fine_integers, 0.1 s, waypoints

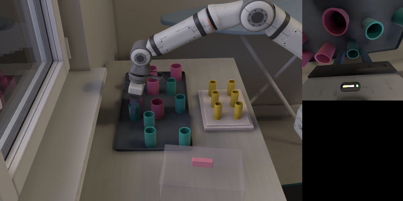R 750 -173 56, 17 -4 -98, 24 97 0, 46. Camera 796 889 821, -8 -82 -57, -99 13 -4
75018,-17325,5635,3631,29435,-345,4638

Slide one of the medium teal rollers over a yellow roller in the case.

75018,-17355,5714,3632,29442,-361,3338
